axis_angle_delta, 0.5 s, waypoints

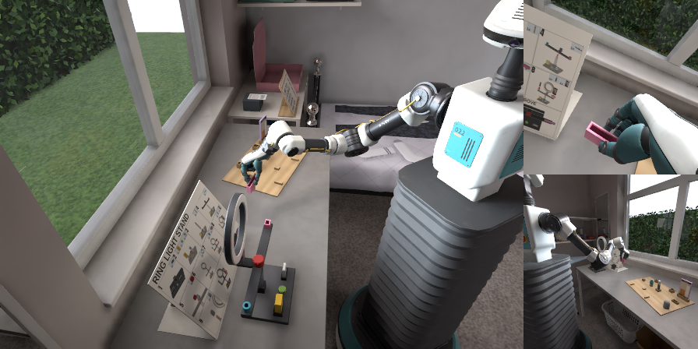R 520 -459 191, 16 21 -96, 76 -65 -1, 11, tips 15 31 126, 20 58 127, 0 56 125, -10 40 66, -21 39 59. Base. Camera 866 454 1002, -31 -72 -63, -90 42 -4

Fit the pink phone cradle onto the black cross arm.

position: 3.1 18.0 6.0; rotation: 0.05 0.05 1.00 8.8; gripper: 0.0; thumb: 0.0 3.0 -1.1; index: 0.0 -1.4 -0.5; middle: 0.4 -1.5 -0.9; little: -0.1 0.0 -0.1
